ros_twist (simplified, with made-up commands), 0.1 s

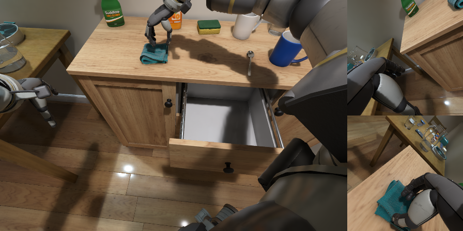R 728 -334 872, -5 -6 -100, 68 73 -8, 36, tips 13 15 104, 18 64 105, 4 64 105, -11 64 102, -23 66 92. L 677 40 870, 4 -1 -100, -95 30 -4, 81, tips 13 10 103, 18 -89 104, 3 -89 105, -11 -90 102, -24 -88 86. Camera 305 -45 1185, 43 -35 -83, -63 -77 0

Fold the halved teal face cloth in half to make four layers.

right_twist: {linear: {x: 0.130, y: 0.051, z: -0.004}, angular: {x: -0.17, y: 0.14, z: 0.14}}
right_gripper: {position: 0.039}
right_thumb: {thumb_x: 0.000, thumb_y: 0.000, thumb_z: 0.000}
right_index: {index_x: 0.000, index_y: 0.000, index_z: 0.000}
right_middle: {middle_x: 0.000, middle_y: 0.000, middle_z: 0.000}
right_ring: {ring_x: 0.000, ring_y: 0.000, ring_z: 0.000}
right_little: {little_x: 0.000, little_y: 0.000, little_z: 0.000}
left_twist: {linear: {x: 0.000, y: 0.001, z: 0.000}, angular: {x: 0.00, y: 0.00, z: 0.00}}
left_gripper: {position: 0.081}
left_thumb: {thumb_x: 0.000, thumb_y: 0.000, thumb_z: 0.000}
left_index: {index_x: 0.000, index_y: 0.000, index_z: 0.000}
left_middle: {middle_x: 0.000, middle_y: 0.000, middle_z: 0.000}
left_ring: {ring_x: 0.000, ring_y: 0.000, ring_z: 0.000}
left_little: {little_x: 0.000, little_y: 0.000, little_z: 0.000}
